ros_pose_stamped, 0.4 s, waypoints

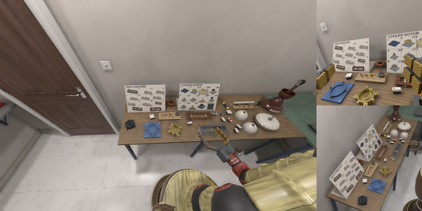R 382 -108 325, 88 46 -7, 45 -88 -17, 132. Base. Camera 49 192 959, 64 5 -76, 7 -100 0
pose: {position: {x: 0.3822, y: -0.1077, z: 0.3251}, orientation: {x: -0.723, y: -0.115, z: -0.646, w: 0.218}}
gripper: {position: 0.1319}
base: {forward: 0.0000, left: 0.0000, turn_left: 0.000}

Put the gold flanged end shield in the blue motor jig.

pose: {position: {x: 0.3821, y: -0.1073, z: 0.3246}, orientation: {x: -0.722, y: -0.116, z: -0.646, w: 0.217}}
base: {forward: 0.0474, left: -0.1024, turn_left: 0.146}
